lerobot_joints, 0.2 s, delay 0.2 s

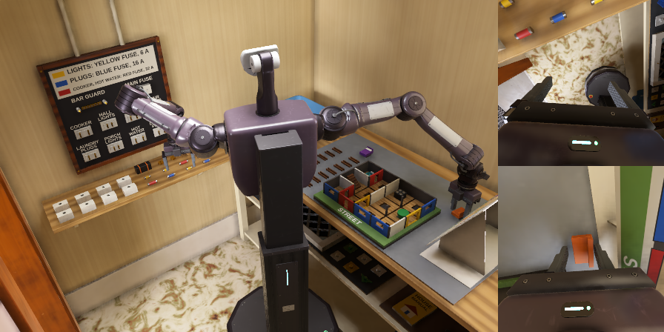R joints 126 82 106 60 45 27 10, -15 -747 35, 0 0 -100, -95 -30 0, 50. L joints -46 129 21 108 -53 16 136, 443 350 151, 0 0 -100, 0 -100 0, 110. Torso joints 750. Base. Camera -1181 199 1189, 83 -8 -56, -15 -99 -8
{"right_j1.pos": 125.8, "right_j2.pos": 81.6, "right_j3.pos": 105.5, "right_j4.pos": 60.1, "right_j5.pos": 45.0, "right_j6.pos": 27.3, "right_j7.pos": 9.9, "right_grip.pos": 45, "left_j1.pos": -45.6, "left_j2.pos": 128.6, "left_j3.pos": 21.2, "left_j4.pos": 108.1, "left_j5.pos": -52.8, "left_j6.pos": 15.7, "left_j7.pos": 135.7, "left_grip.pos": 100, "t1.pos": 750.4, "forward.pos": 0.0, "left.pos": 0.0, "turn_left.pos": 0.0}

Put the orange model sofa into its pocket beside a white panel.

{"right_j1.pos": 125.8, "right_j2.pos": 81.7, "right_j3.pos": 105.9, "right_j4.pos": 59.9, "right_j5.pos": 44.7, "right_j6.pos": 27.7, "right_j7.pos": 9.5, "right_grip.pos": 9, "left_j1.pos": -45.6, "left_j2.pos": 128.7, "left_j3.pos": 21.2, "left_j4.pos": 108.1, "left_j5.pos": -52.8, "left_j6.pos": 15.7, "left_j7.pos": 135.8, "left_grip.pos": 100, "t1.pos": 750.4, "forward.pos": 0.0, "left.pos": 0.1, "turn_left.pos": 0.0}
